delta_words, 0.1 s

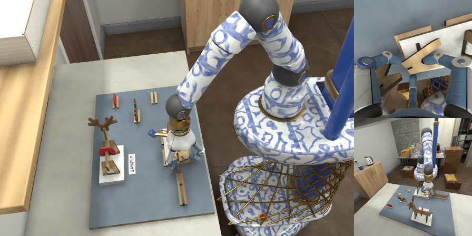R -38 980 661, -1 100 0, 63 1 78, 48, tips 0 -32 133, 28 15 132, -28 16 133. Base. Camera 1858, -4 76 65, 100 6 0

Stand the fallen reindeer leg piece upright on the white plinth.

R right 0 close 1t500501500i498499500m501499499 B500500500
